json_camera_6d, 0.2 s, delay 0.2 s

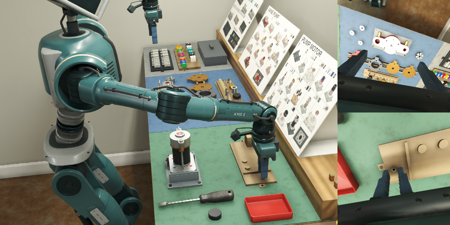R 298 187 1381, 8 89 44, -8 -44 90, 19. L -67 -325 1868, 8 89 45, -15 -43 89, 110. Base. Camera 845, -8 -89 -45
{"right": {"position": [0.298, 0.187, 1.381], "rotation": [-0.993, 0.109, -0.034, -0.079, -0.439, 0.895], "gripper": 0.019}, "left": {"position": [-0.067, -0.325, 1.868], "rotation": [-0.985, 0.138, -0.104, -0.155, -0.433, 0.888], "gripper": 0.110}, "base": [0.000, 0.000, 0.000]}

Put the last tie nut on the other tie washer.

{"right": {"position": [0.298, 0.195, 1.385], "rotation": [-0.993, 0.113, -0.041, -0.087, -0.438, 0.895], "gripper": 0.019}, "left": {"position": [-0.067, -0.325, 1.868], "rotation": [-0.985, 0.138, -0.104, -0.154, -0.434, 0.888], "gripper": 0.110}, "base": [0.000, 0.000, 0.000]}
